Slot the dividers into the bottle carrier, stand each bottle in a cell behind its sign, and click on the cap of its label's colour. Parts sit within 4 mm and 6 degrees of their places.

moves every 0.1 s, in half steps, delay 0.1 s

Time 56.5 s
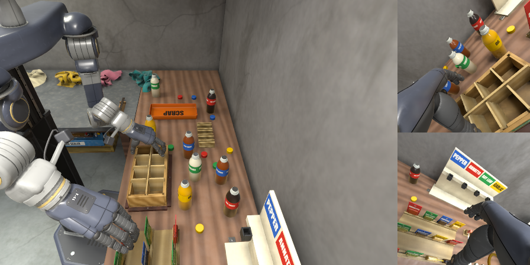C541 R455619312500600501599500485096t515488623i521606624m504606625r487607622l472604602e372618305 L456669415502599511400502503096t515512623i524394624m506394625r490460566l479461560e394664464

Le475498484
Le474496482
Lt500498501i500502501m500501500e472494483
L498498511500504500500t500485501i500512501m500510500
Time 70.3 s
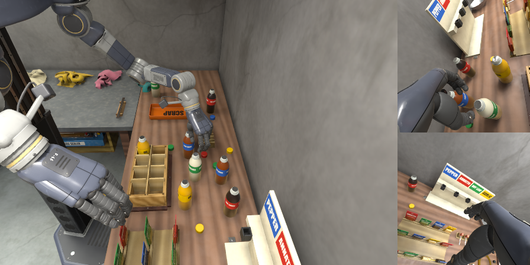C541 R455594312500600501599500485096t515488623i521606624m504606625r487607622l472604602e372593305 L504655414500600500441500580042t515481624i524425625m506424625r490460566l479461559e440621492

L496550501500500498500t500498500i500501500m500502500
L496556503t500495500i500504500m500505500
L498554502i500504500m500505500
L498542502t500496500i500504500m500505500
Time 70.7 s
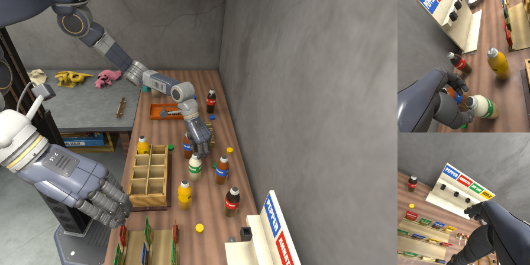C541 R455594312500600501599500485096t515488623i521606624m504606625r487607622l472604602e372593305 L504666414500600500440500580035t515478624i524427625m506428625r490460566l479461559e436624492

L498528502t500496500i500504500m500505500
L498514502t500496500i500504500m500505500
Lt500496500i500504500m500505500
Lt500501500i500504500m500505500
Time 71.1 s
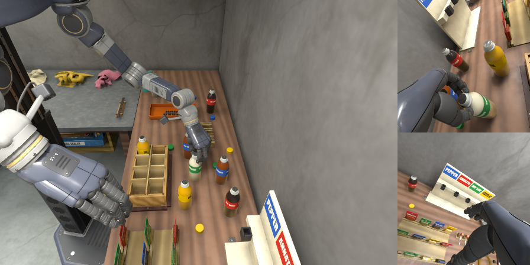C541 R455594312500600501599500485096t515488623i521606624m504606625r487607622l472604602e372593305 L504672414500600500441500580026t515474624i524432625m506434625r490460566l479461559e435626491

Li500504500m500500499
Li500504500m500499499
Li500502500
Lt501493499m500503500r500500499
